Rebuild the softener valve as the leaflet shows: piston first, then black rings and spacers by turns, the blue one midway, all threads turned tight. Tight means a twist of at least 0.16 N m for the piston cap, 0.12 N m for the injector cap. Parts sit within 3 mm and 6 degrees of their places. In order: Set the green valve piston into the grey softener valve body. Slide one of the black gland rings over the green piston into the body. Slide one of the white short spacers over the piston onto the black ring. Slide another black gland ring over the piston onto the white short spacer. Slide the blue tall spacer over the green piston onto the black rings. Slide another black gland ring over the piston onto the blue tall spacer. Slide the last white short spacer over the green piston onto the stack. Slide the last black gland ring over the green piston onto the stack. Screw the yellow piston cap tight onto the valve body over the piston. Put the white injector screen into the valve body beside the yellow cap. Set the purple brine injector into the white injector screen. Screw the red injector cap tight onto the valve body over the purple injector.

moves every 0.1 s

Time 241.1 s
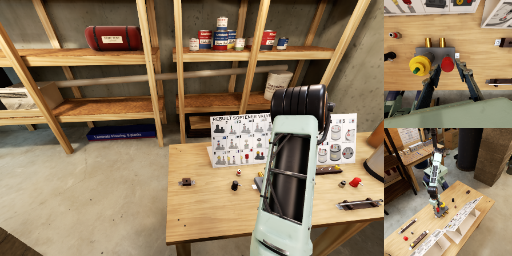C533 R614642375500600500589500545047e555535322

R501500501500448500500
R501500501500449501500
R501499501500448501500
R500500501500448500500
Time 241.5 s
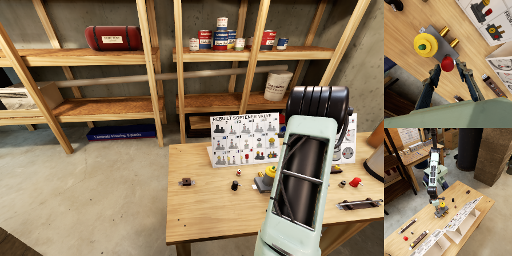C533 R615642376500600500531500595047e560534318

R500500501500448500500
R500500501500448500500
R500500501500448500500
R499500501500448500500
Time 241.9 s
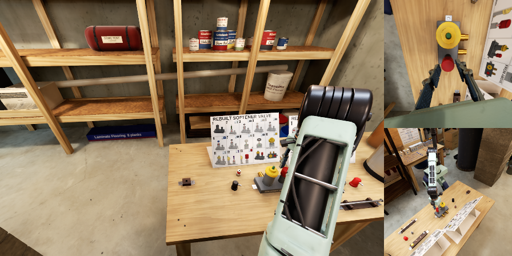C533 R615642376500600500453500588047e565533315

R499500501500448501500e515500490
R499500501500448501500
R500500501500447500500
R499500501500448500500
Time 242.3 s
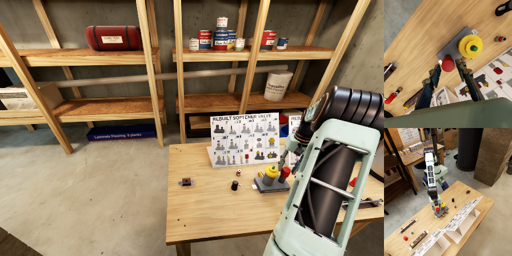C533 R614642377500600500404500527047e571533311

R499500500500448500500
R499500499500449500500
R498500499500448500500
R499500500500447500500
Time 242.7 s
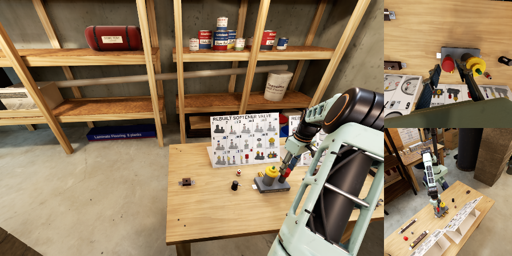C533 R614642376500600500413500451047e575533307

R499501499500448500500
R499501499500448500500
R499500499500447500500
R500500499500447500500
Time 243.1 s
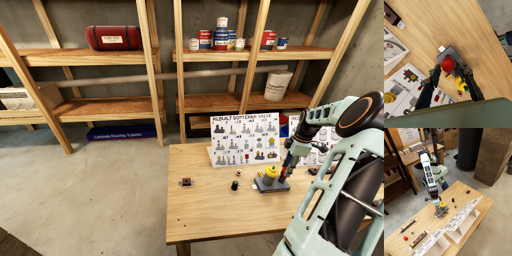C533 R614642376500600500475500403047e580534304

R500500499500447500500
R500500499500448500500
R500500499499451500500
R501500499500463500500
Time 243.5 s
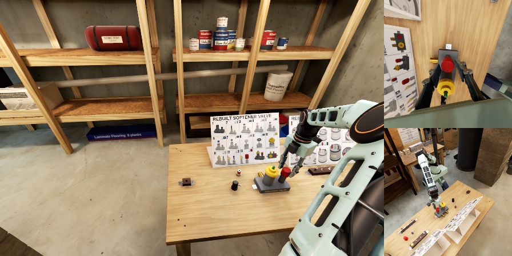C533 R614642376500600500551500414047e585536300

R501500500500477500500e509504494
R500500499500488500500
hold
hold
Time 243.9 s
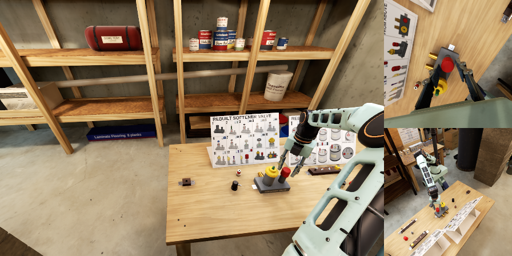C533 R614642375500600500569500428047e587537299

R500500500500501500460
R500500500500501500460
R500500500500500500460
R500500500500500500463
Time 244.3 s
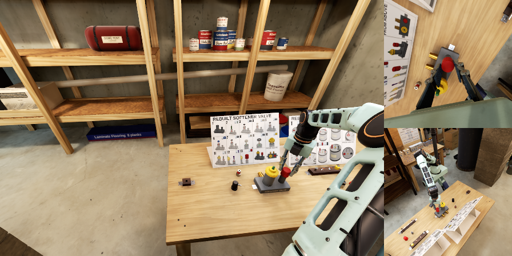C533 R614642375500600500569500427036e587537299

hold
hold
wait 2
R500500500500508500500
R500500500500518500500
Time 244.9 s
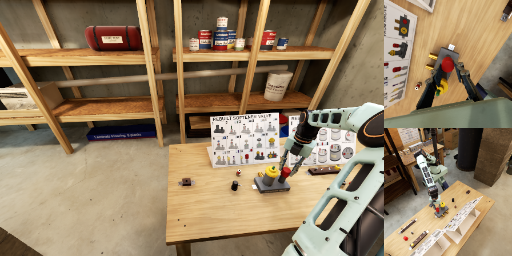C533 R614642375500600500565500424036e587537299

R500501501500532500500
R500501501500546500500
R500501501500551500500
R500501501500552500500
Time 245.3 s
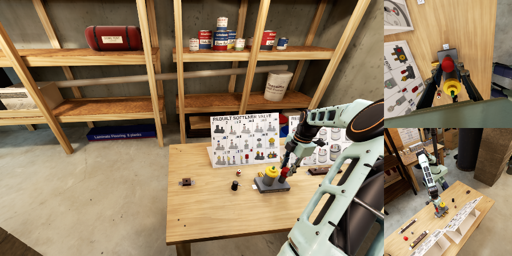C533 R614642376500600500508500400036e583535302

R500501501500552500500
R501501501500553500500
R501501501500553500500
R501501501500552500500
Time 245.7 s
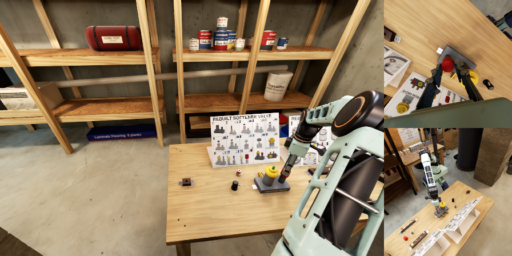C533 R614642376500600500435500424036e578534306

R501501501500553499500
R502501501500552499500
R502501501500552500500
R502501501500552500500
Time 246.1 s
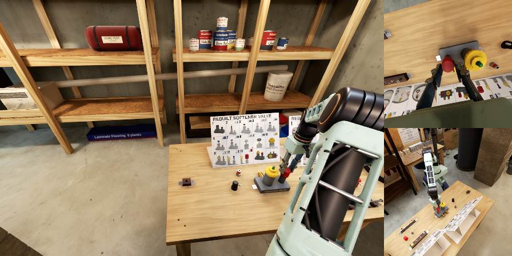C533 R614642376499600500400499496036e572533310

R502501500500552499500
R502501500500551499500
R502501500500552500500
R502501500500553500500
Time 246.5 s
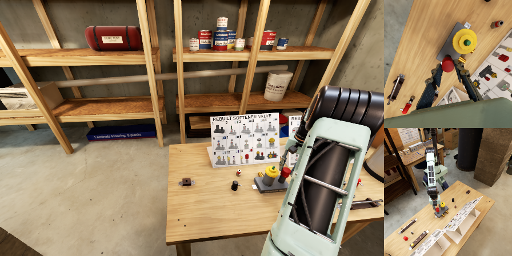C533 R615642376499600500426499568036e568533313

R502501500500553499500e491501506
R502501499500553499500
R501501499500553500500
R501501499500553500500
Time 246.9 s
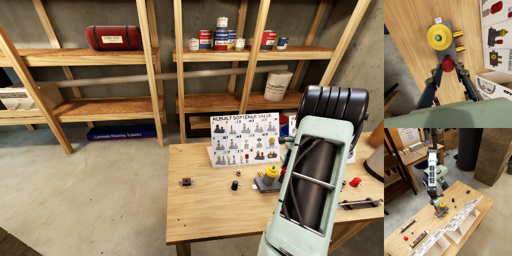C533 R615642376499600500499500600036e563533316

R501501499499552499500
R501501499499553499500
R500501499500552499500
R500501499500553500500
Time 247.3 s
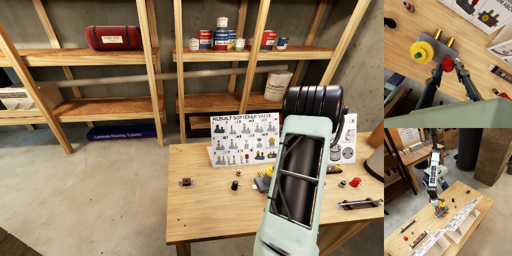C533 R614642376500600500571500571036e558534320

R500501499500552500500
R500501499499552499500
R500501500499552500500
R500501500499550500500
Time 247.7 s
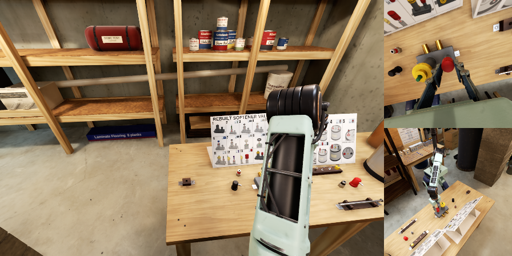C533 R614642375500600500600500498036e553536324

R500501500500538500500
R500500500500526500500
R500500500500519500500
R500500500500518500500
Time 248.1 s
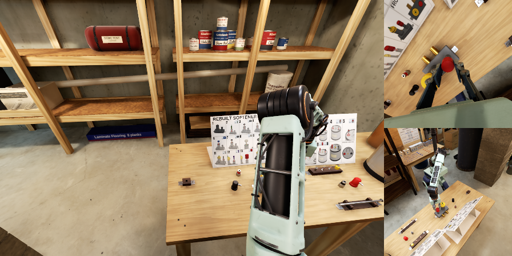C533 R614642375499600500589501455036e550538326

R500501500499519499500
R500501500499518499500
R500501500500511500500
hold
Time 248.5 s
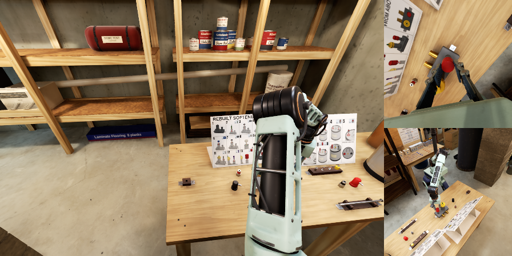C533 R614642376500600500577500436035e548539327

hold
R500500500500501500512
R500498500
R500489500
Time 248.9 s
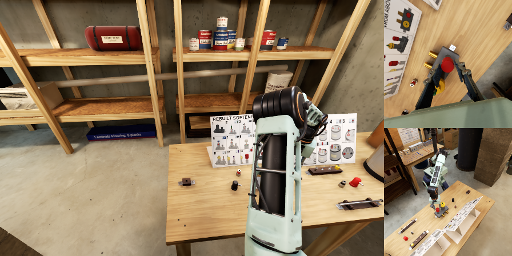C533 R614642376500600500576500436046e548539327

R500479500500500500500
R499474498501496499500
R498474497502492499503
R497479496503488499500
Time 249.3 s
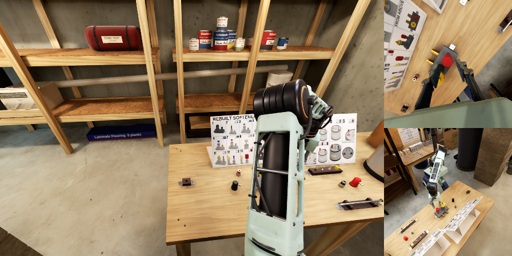C533 R613632375501600502580500440050e546534323

R497485496504485499500
R496488496504484500500
R496488495504484499503
R496488495504484499500
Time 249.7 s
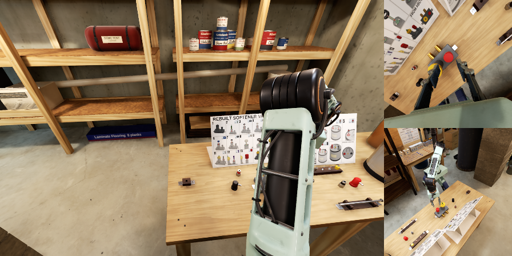C533 R612626373501600509592502461053e545527316

R496488495505484499500
R497488495505484499500
R496488495504484499504
R496488495504484499500
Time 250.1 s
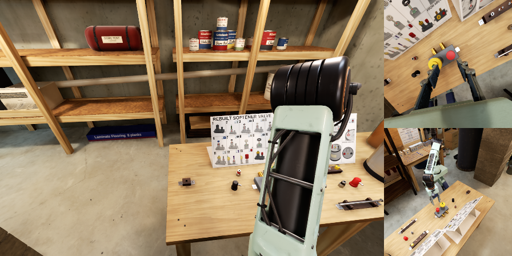C533 R610620371500599516599502485057e545521308

R496488495504484499500
R496488495504484499500
R496488496504485499503
R497491497503489500500
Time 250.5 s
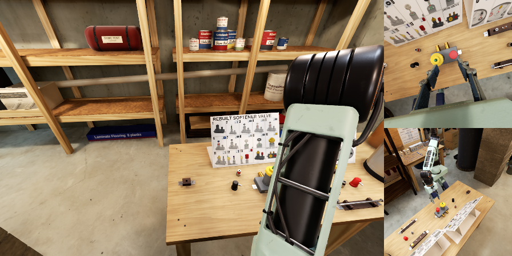C533 R608615368497598522600500510060e546516301

R498494498502492500500
hold
hold
hold
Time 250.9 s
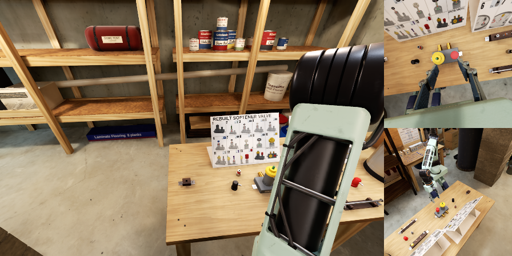C533 R608613368496597524599500517060e546516299

R503509503498498499497
R506518506494496499492
R509530511490493498500
R511537513488491497495
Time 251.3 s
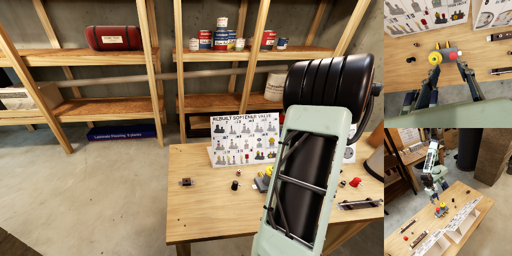C533 R610621371496599515597500523052e549521308

R512538513488491496500
R511535512490492496500
R506531507494495498500
R502527503
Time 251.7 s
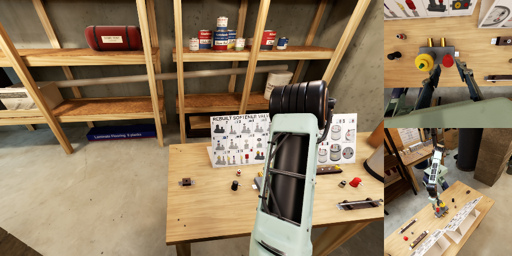C533 R614637375499600499594501534047e553534321

R501518501
R500511500
R500505500
hold
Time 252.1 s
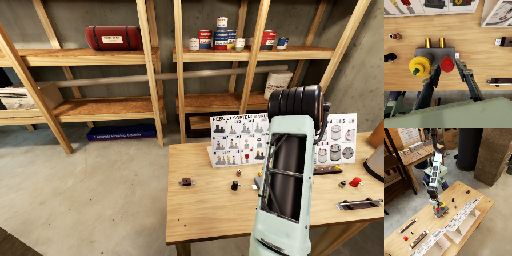C533 R614642376500600500594500534047e554536323

R500500499
R500500499500500500460
R500500500500500500460
R500500500500500500460
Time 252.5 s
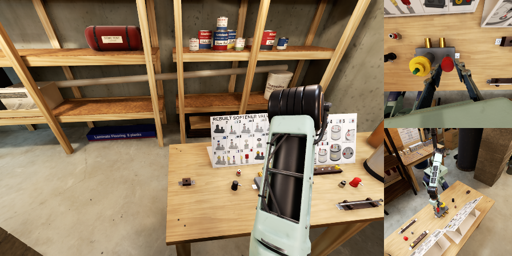C533 R614642375500600500594500534036e554536323

R501500500500500500464
hold
hold
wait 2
R500500500500508500500
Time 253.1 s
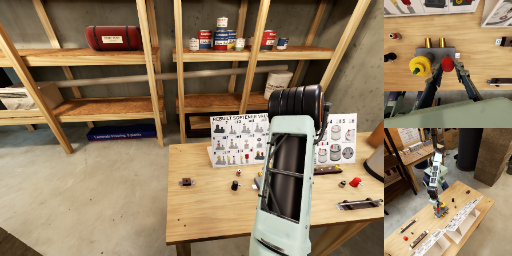C533 R614642375500600500594500534035e554536323

R500500500500516499500
R500500501500520500500
R500500501500520500500
R501500500500519499500
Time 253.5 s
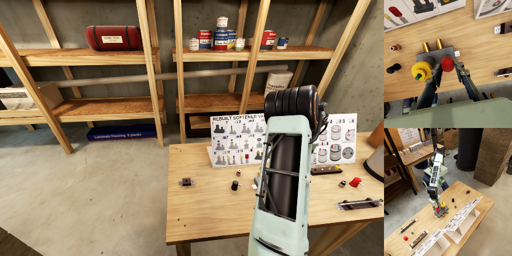C533 R614642375499600499600501510036e552537324

R500500501501518499500
R501501501500512500500
R501501500
hold
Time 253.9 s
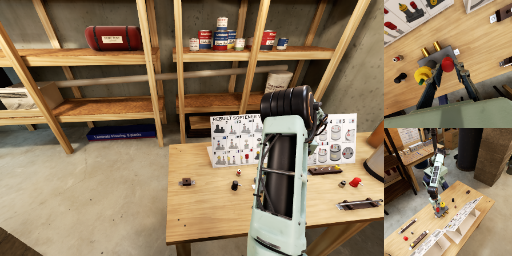C533 R614642376500600500600500492035e551538325

hold
R501500500500504500500
R500500500500508499500
R500500500500509499500
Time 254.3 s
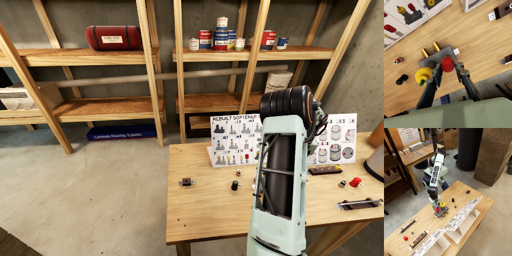C533 R614642376500600500599500487035e550538325

R500500500500509500500
R500500500500509500500
R500500499500509500500
hold
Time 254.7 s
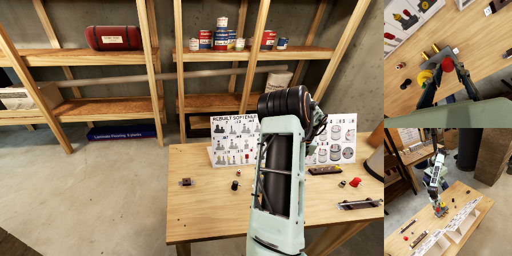C533 R614642376500600500597500476036e550538326

hold
R500500500500501500511
R500498500
R500489500
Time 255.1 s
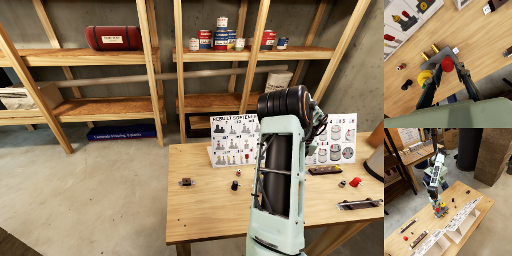C533 R614642375500600500597500474042e550538326

R500480500500500500506
R499474499501497500500
R498474497502493500500
R497479496503488501500
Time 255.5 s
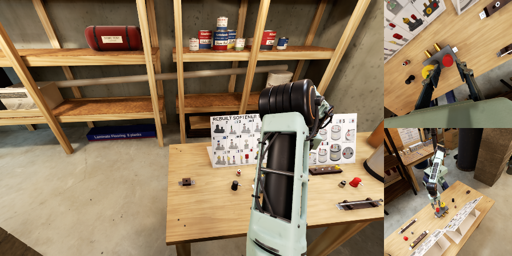C533 R614632375500600502598500479048e548533322

R496485496504485501503
R496488495505484501500
R496488495504484501500
R496487495504483501500
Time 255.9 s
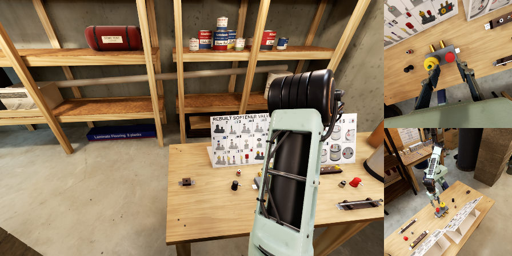C533 R612626373498600508600502503051e549527315

R496488495505483501504
R496488495505484501500
R496488495504484501500
R496488495504484501500
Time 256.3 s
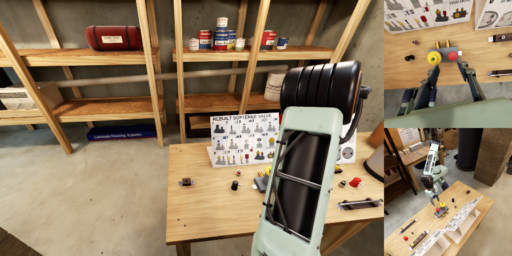C533 R610620371494599514596502528055e550522308

R496488495504484501504
R496488495504484502500
R497488495504485502500
R497491496504488501500
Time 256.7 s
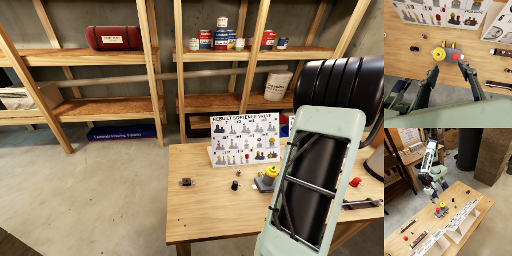C533 R608615368488598518586501551059e552519303

R498494498503492500500
hold
hold
R499500500
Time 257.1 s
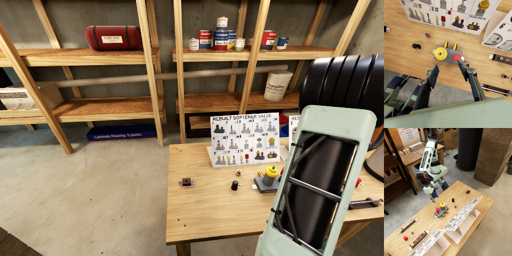C533 R608613368487597520582500557059e552518301

hold
hold
hold
hold
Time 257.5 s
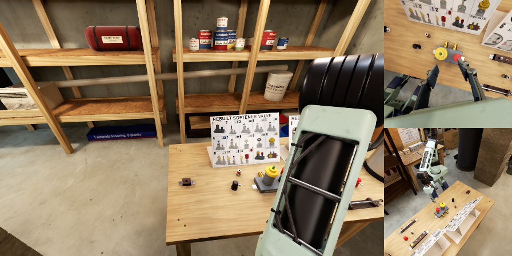C533 R608613368487597520582500557059e552518301

hold
hold
hold
hold
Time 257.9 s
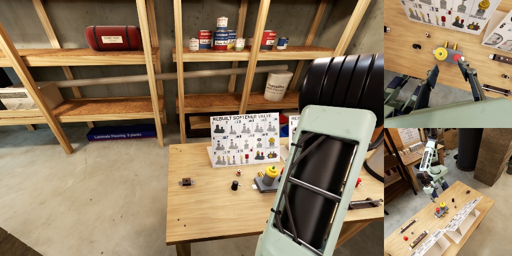C533 R608613368487597520582500557059e552518301

done
